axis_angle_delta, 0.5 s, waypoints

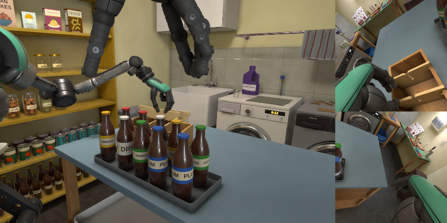R 399 -300 356, 0 0 -100, 100 0 0, 96, tips 15 -12 123, 21 106 124, 4 106 125, -13 107 122, -28 104 102. L 567 326 145, 5 3 -100, -88 47 -3, 19, tips 15 -30 124, 23 -63 125, 6 -64 125, -10 -40 66, -21 -39 59. Base. Camera 359 -559 368, 25 94 -25, 97 -25 1

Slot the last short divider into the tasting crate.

right position: 0.0 0.0 0.0
left position: 5.5 4.2 0.3; rotation: -0.04 0.01 1.00 32.7; gripper: 1.8; thumb: 0.0 0.0 0.0; index: 0.0 0.0 0.0; middle: 0.0 0.0 0.0; ring: 0.0 0.0 -0.1; little: -0.1 0.0 -0.1
base: 0.0 0.0 0.0
